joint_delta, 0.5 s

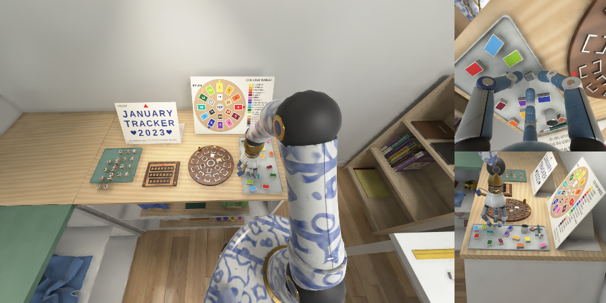R joints -40 34 -6 117 7 30 -21, 393 233 37, -1 -1 -100, 64 77 -1, 30, tips 0 -23 146, 20 12 146, -19 11 146. Torso joints 532. Base. Camera 6 179 745, 52 22 -82, 39 -92 0

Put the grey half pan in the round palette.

R497513501502503481506489t500506499i493496498m507496498 B500500500
